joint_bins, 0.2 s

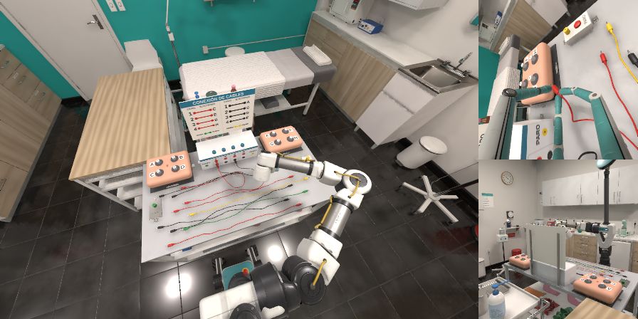R joints 111 59 -105 116 -133 97 103, 612 -391 123, 51 -57 -64, -43 48 -76, 14, tips 0 -22 199, 8 5 200, -8 5 200. Torso joints 259. Base. Camera 149 -28 970, 53 -15 -84, -27 -96 0

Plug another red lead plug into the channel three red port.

133 125 127 135 129 114 116 0 128 128 128 128 128 128 128 128 128 127 128 128 128
